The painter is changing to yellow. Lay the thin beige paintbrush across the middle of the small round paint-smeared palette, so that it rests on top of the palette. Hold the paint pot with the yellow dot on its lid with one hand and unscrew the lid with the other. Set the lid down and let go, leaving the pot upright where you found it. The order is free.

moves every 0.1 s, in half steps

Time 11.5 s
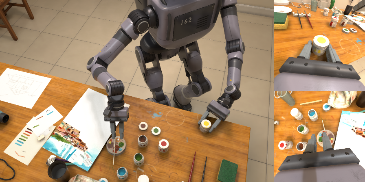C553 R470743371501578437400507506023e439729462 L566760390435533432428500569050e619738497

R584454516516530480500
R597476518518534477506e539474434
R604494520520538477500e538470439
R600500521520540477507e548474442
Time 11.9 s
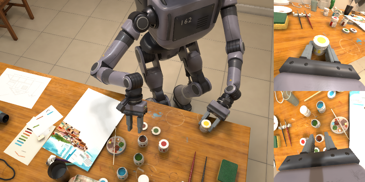C553 R489734375501585447407520530035e448724448 L566760390435533432428500569043e619739498

R604504520521542476500e561482443
R604502522522544478507e568482445
R604502522521546480500e571478449
R604502522521548482507e573474452
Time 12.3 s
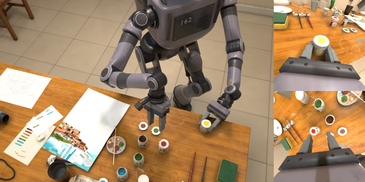C553 R511735380501592462425526561049e462719436 L566760390435533432428500569043e619738498

R604502522522548484500e576472457
R604502522520548485500e576470464
R604504522519546487500e576466468
R604508520520546489500e578464474
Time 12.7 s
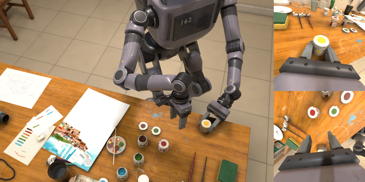C553 R536736385500598479458519589056e479713428 L566760390435533432428500569043e619738498

R602514520518544492500e578464480
R599522519517542494500e576466487
R588532517515538495500e575486496
R577538516515536495500e571504504
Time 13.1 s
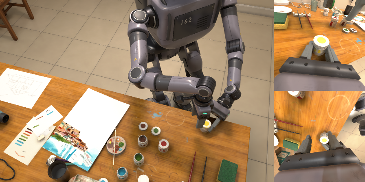C553 R557740389499600492488508599056e496706425 L566760390435533432428500569043e619738498

R560538514514530497500
R544530511510524499500
R523516505506514498500
R507506502502506499500
